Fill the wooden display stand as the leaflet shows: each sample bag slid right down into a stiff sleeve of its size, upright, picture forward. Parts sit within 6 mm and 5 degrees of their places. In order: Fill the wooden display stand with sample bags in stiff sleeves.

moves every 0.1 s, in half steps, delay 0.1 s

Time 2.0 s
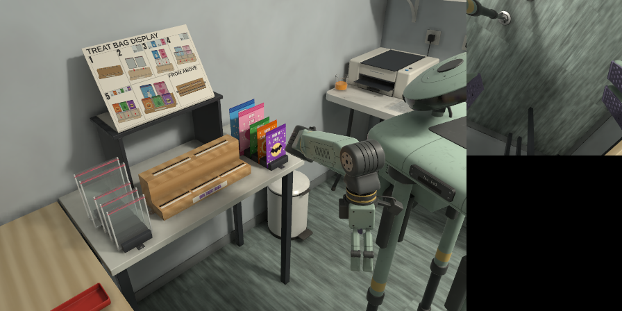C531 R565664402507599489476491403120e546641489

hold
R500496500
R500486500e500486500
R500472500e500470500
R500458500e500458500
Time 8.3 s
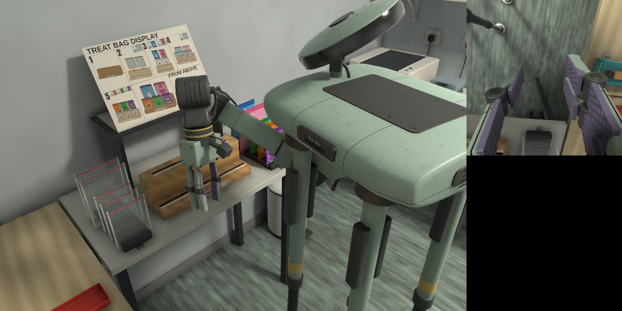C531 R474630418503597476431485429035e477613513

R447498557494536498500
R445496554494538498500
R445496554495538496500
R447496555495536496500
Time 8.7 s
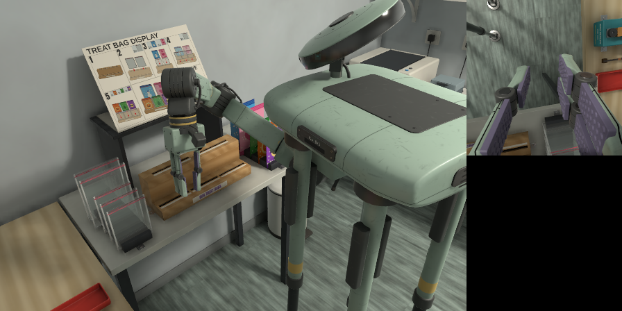C531 R462629430499596471414484452031e482615524

R445496556495536496500
R445496554494536498500e519510535
R447498555494536498500
R447498555494536498500
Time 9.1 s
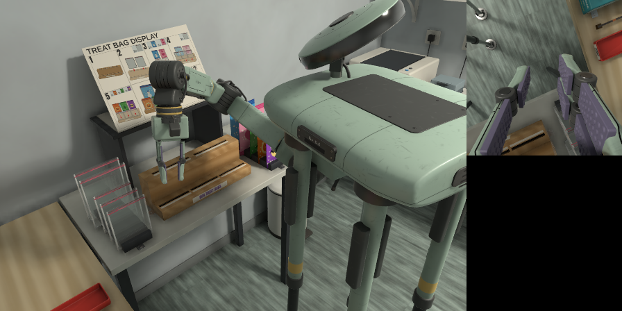C531 R451628442493595468404485478031e486617533

R445496556495536496500
R445496554495536496500
R444496558495538496500
R447496555496536499500
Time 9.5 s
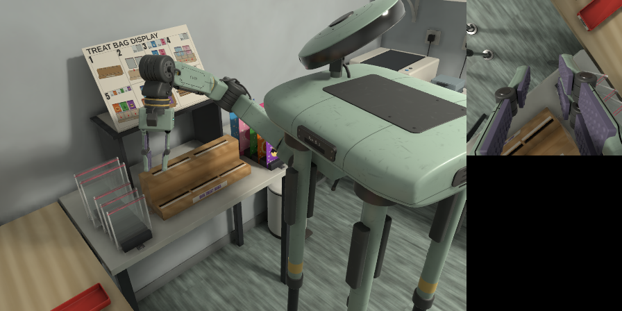C531 R438627455487593467401488506031e491617538

R447496555496536499500
R445496556494538498500
R444498558493538497500
R444498558494538498500
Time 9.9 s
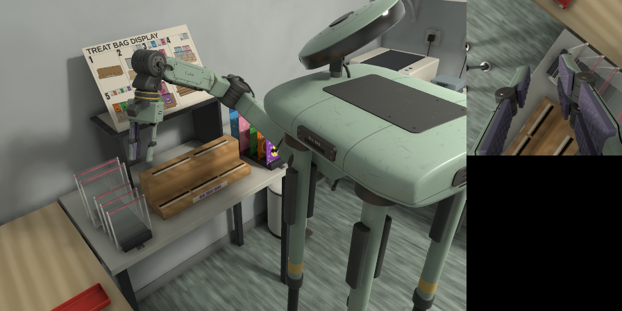C531 R427627467480592467406491533031e494617541

R445496556495538496500
R445496556495538496500
R445496556494536498500
R442498557494536498500
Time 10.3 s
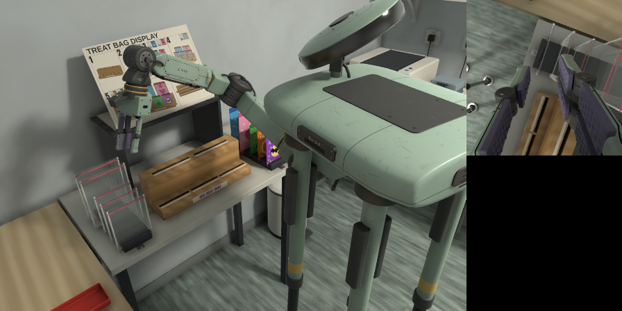C531 R414626479474592470419496558031e495615541

R435508554494534498500
R423520550496532499500
R413536544498524499500
R413550531500514500500
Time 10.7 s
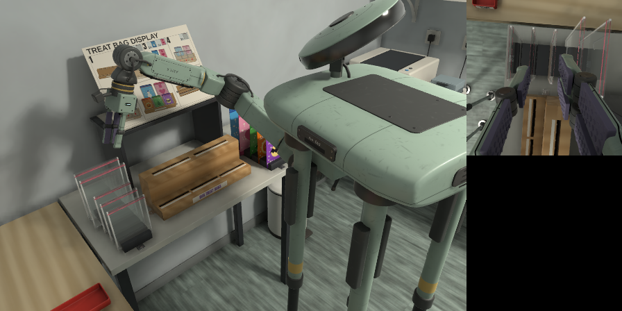C531 R398630490470591473433500575031e490616537

R428562522500506500500
R442566517
R466556511
R485540505501500503500
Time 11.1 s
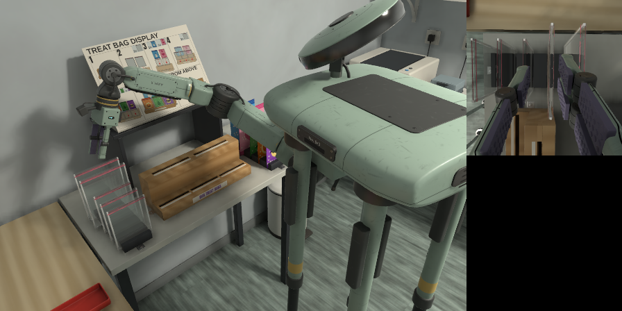C531 R386643494470592473435501576031e484623533

R497520501
hold
hold
hold
R499508502
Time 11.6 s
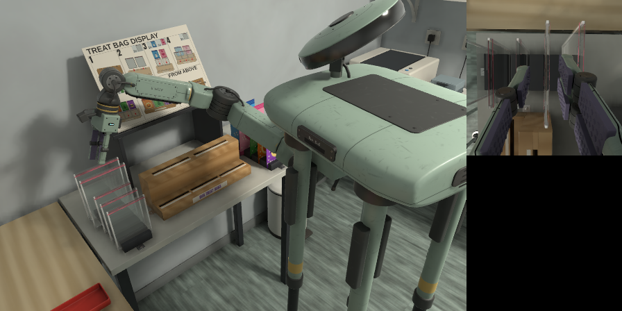C531 R385645494469591474436500576031e484624535

R500520504
R500538506
R500552506500502500500e505534521
R501558503
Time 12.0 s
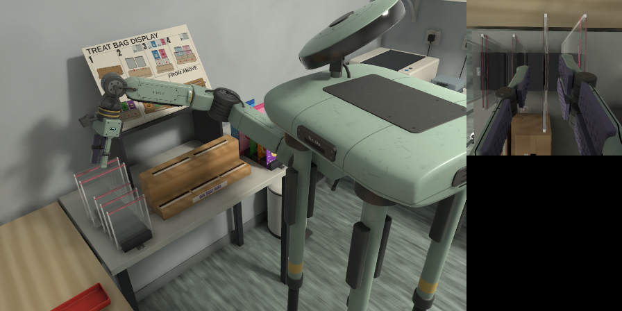C531 R385653495469591474436500577031e485628538

R500556500
R500542500
R500526500500500500470
R500514500
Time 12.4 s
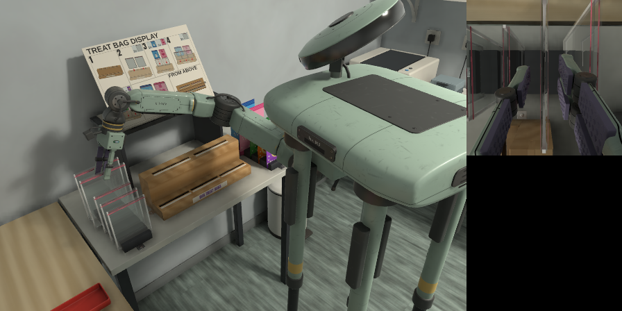C531 R385662495469591474436500577030e486633541

R500508500
hold
hold
hold
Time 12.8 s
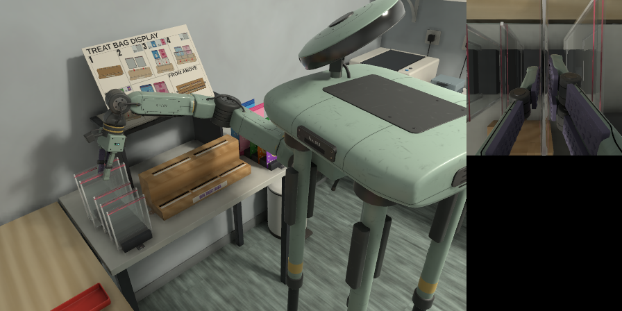C531 R385663495469591474436500577008e486634541

hold
hold
hold
R500484500
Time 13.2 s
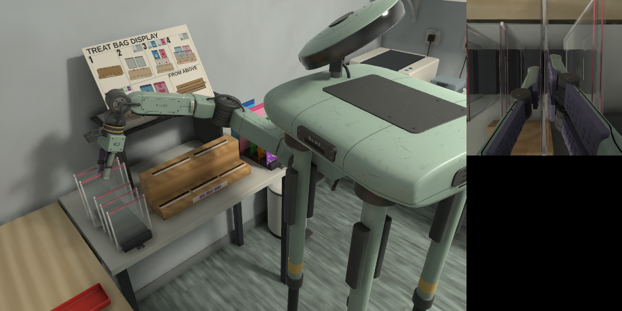C531 R385663495469591474436500577007e486634541

R500466500
R503436497
R504412495
R508392490
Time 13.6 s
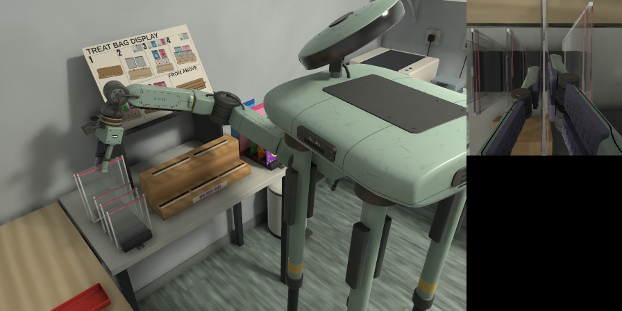C531 R386651495469591474436500577007e485627537

R513392488
R527398497
R542410514
R562438539
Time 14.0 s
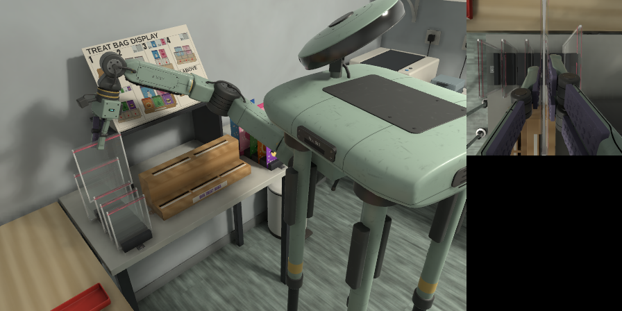C531 R391629495469591474436500577007e487616533

R577466557
R585488569501500498500
R586500571
R588504572
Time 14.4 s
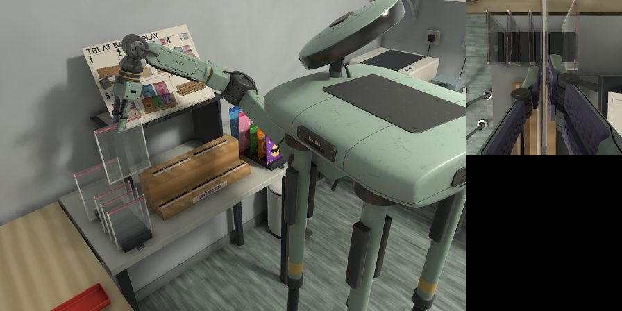C531 R409625508468592475437499577007e502615547

R590504574
R588506574e574522554
R588506572501498496500e572524546
R586504571
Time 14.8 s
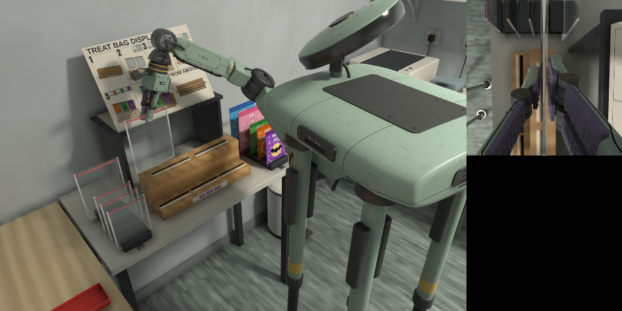C531 R428626524469592476436499577007e519620559

R586504571
R590504574
R588504574
R590504574501500498500e591502515
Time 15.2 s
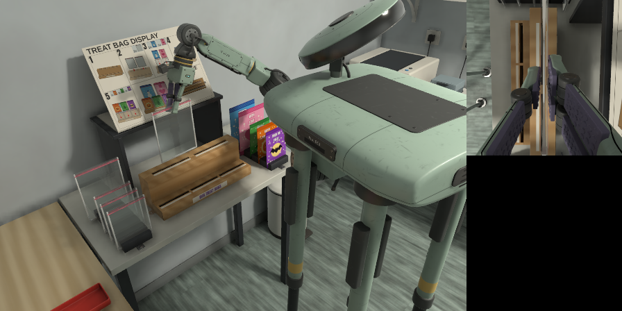C531 R446626539469592476436499577007e536624566

R588506572501500496500e591500509
R585506569e589496502
R572508559e578494497
R550516542e556502498
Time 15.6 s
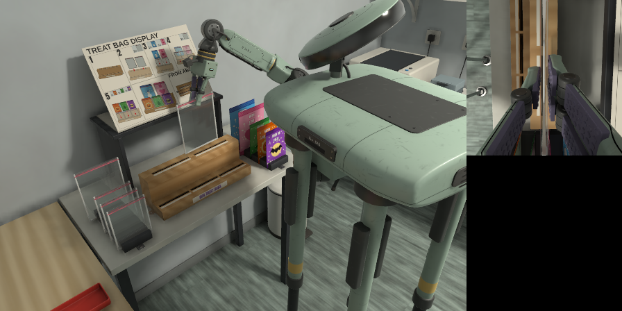C531 R464628554470593476436499577007e555624567

R526520523
R508514507
hold
R500500500
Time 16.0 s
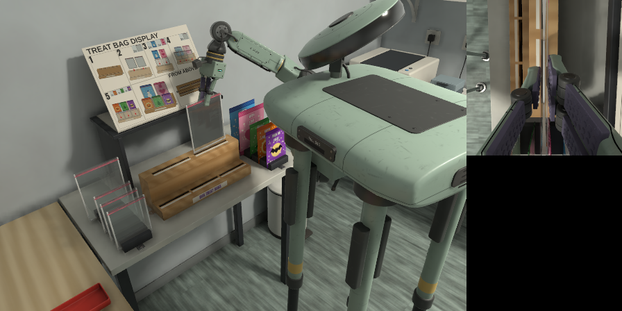C531 R467630557471593476436500577007e559625567

hold
hold
R500502500
R500504500
R500506500
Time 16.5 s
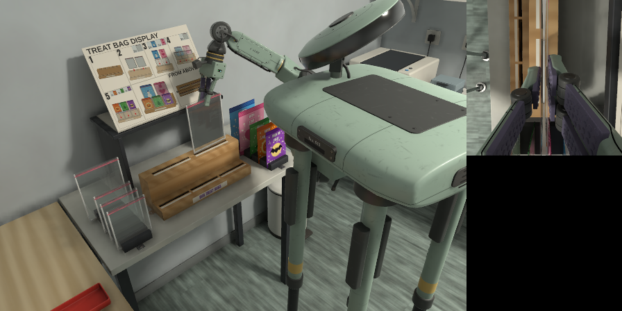C531 R467631557471593476436500577007e559626567

R500506500
R499502502
R497500503
R501500498
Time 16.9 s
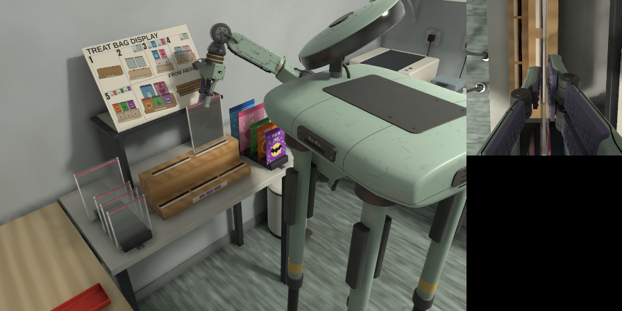C531 R467632557471593476436500577007e559626567

R503500493
R502500494
R498504499
R500510504497500501500e508504501
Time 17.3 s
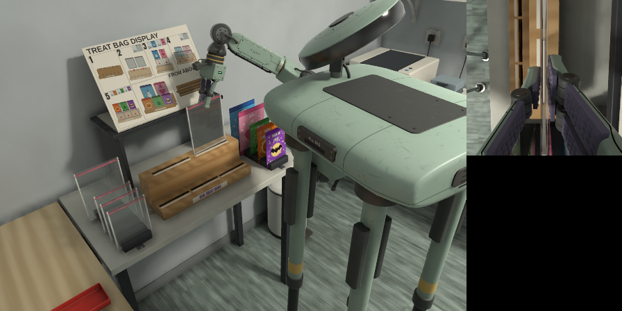C531 R467632556471593477436499577007e560626567

R504514506497500503500e522506500
R506522507496500505500e529500496
R505528504
R503524503
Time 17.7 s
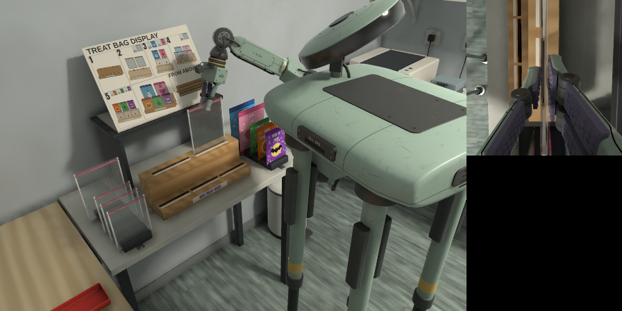C531 R468637558469592474436500577007e565627567

R502516501
hold
hold
hold
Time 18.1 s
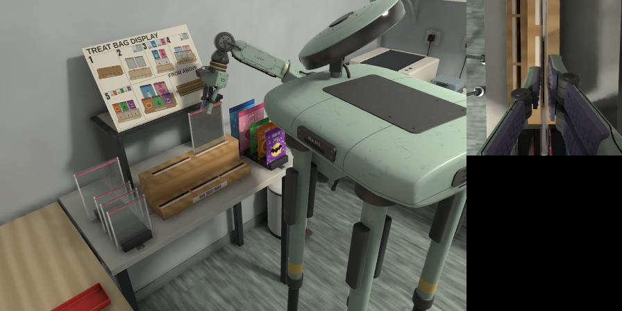C531 R468639558468591474436500577007e565629567

R500502500500500500510
R500502500500500500509
hold
hold
hold
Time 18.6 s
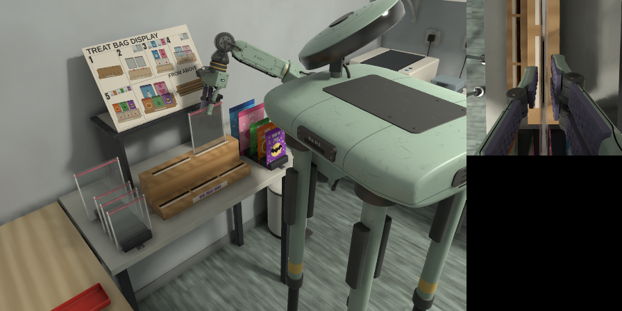C531 R468639558468591474436500577017e565629567

hold
R495496496500500500514
R487490489
R472478477
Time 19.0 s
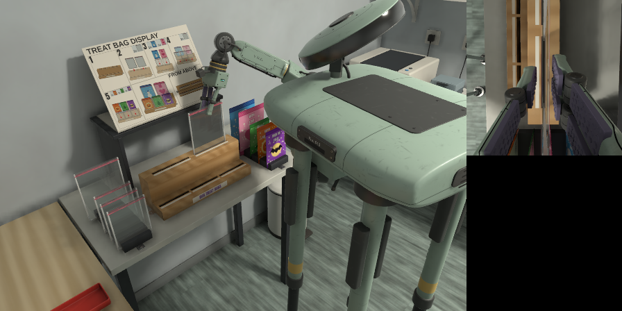C531 R468639557468591474436500577018e564628567

R454464463501500498500
R439456453
R428456443501500498500
R422464441
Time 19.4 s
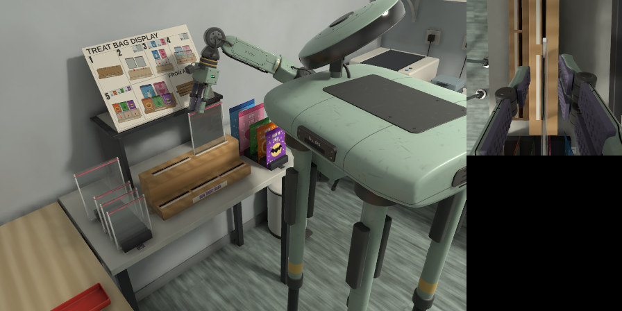C531 R457631549470592475436500577031e551619565

R417474441503500499500
R413484442
R411494441e410488479
R410500443502500501500e403504479
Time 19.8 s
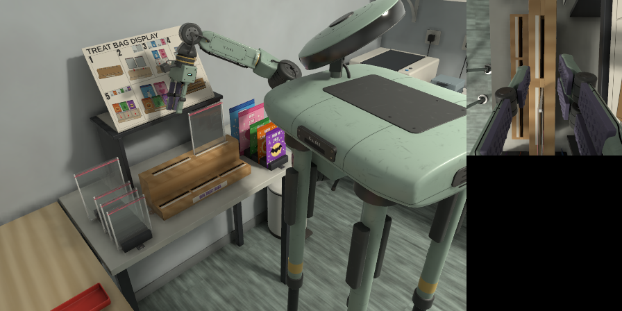C531 R439626536471593476436500577031e532613560

R410504445
R410504443503502499500
R412502443
R410504443
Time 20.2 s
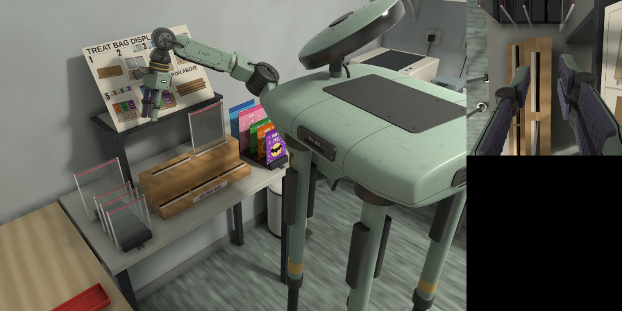C531 R419626523473593477436500577031e512612551

R410504445502500501500
R407508446
R406516448502500501500
R409530457
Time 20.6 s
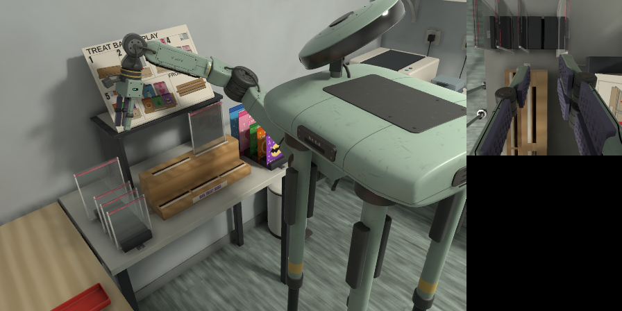C531 R400627511473594477436500577031e493612536

R410544466502500501500
R418558480
R427566490
R446558497
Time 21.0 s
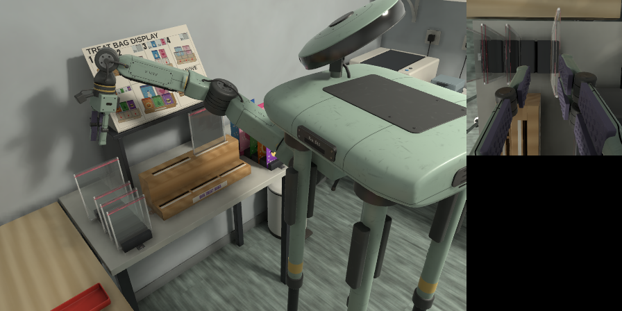C531 R382637504474594478436501577031e479617522

R466544500
R484528503
R495512502
hold
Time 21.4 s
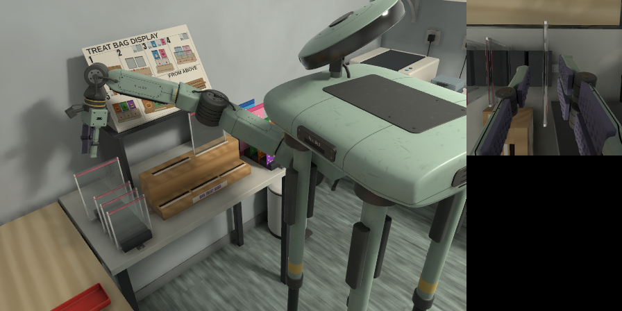C531 R376645503474594478436500577031e476621519

hold
R499510502
R499520502
R500538500
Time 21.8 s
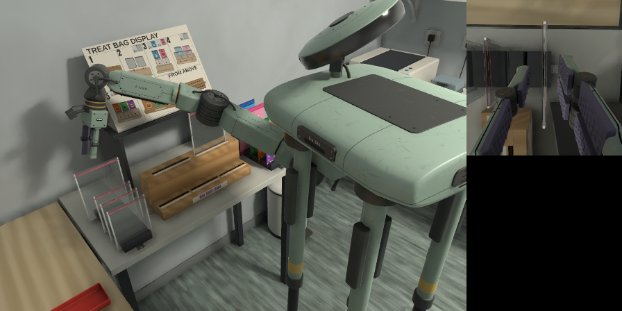C531 R376647503473594478436500577031e476622521

R500550500
R502558501
R501556503
R499542502
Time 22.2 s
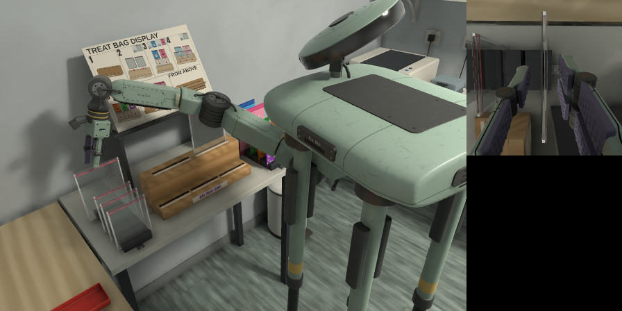C531 R376658503473594478436500577031e478627528

R500526500498500499470
R500514500
hold
hold
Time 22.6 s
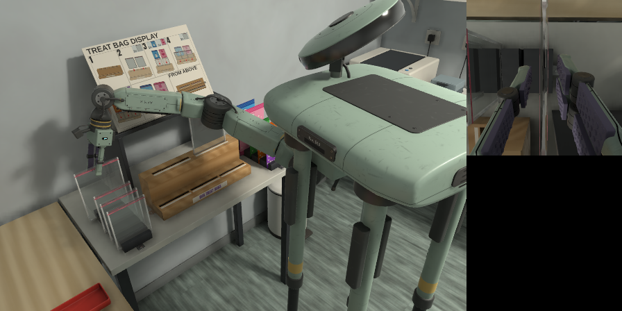C531 R376663504473594478436500577020e478629529

hold
hold
R500488500
R501470498
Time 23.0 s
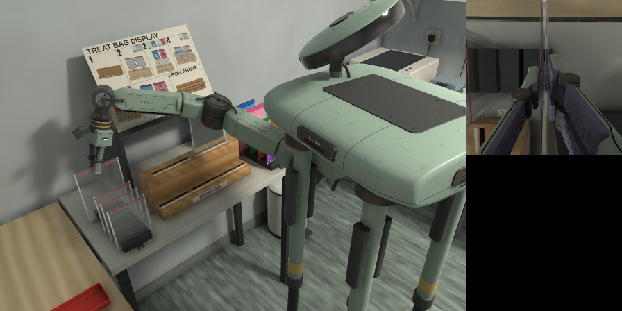C531 R376663504474594478436500577008e478629529

R505440493
R509416486
R521404474
R531406463502500501500
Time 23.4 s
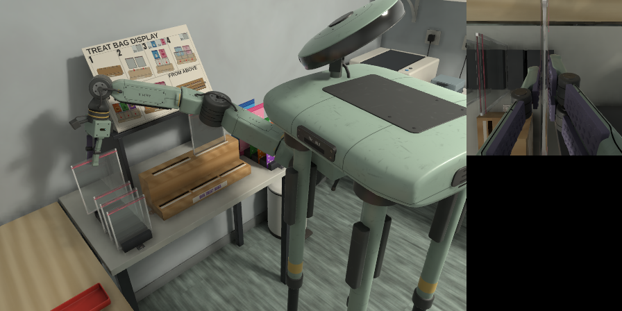C531 R377649502474594477436500577007e478621523

R541406460
R548412469
R560430493
R575450517e548482554
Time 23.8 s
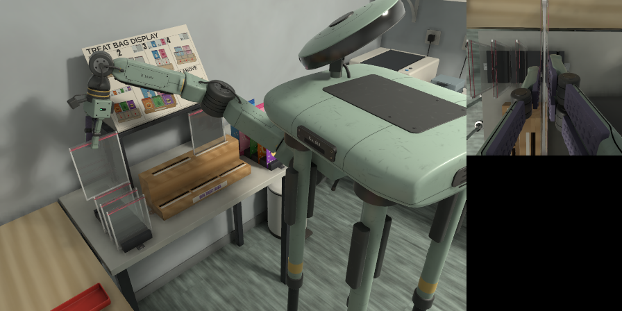C531 R387629494473594478436499577007e484611524

R582476544499500497500e555502574
R586494562e563510582
R586504571501500496500
R588506574
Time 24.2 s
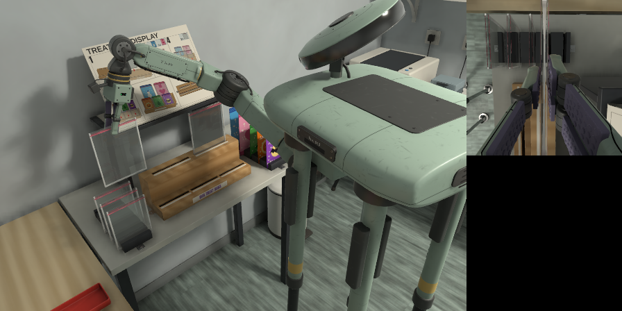C531 R404625504473594479436499577007e498612541

R586506571
R583508570500500496500
R580510566
R570512558
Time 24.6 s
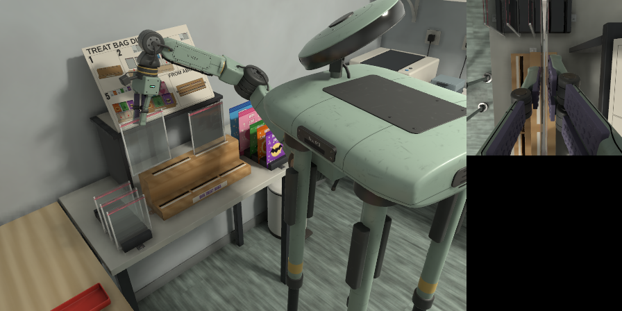C531 R422626519475595480437499577007e515614554

R547516541501500498500
R524522522
R508516507
hold
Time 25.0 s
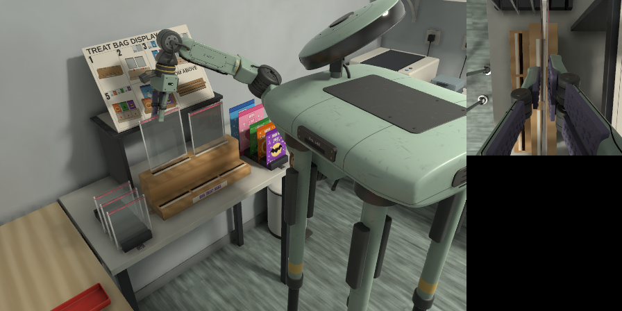C531 R431630527475595480437500577007e522617559

hold
hold
R500502500
R500504500501498498500
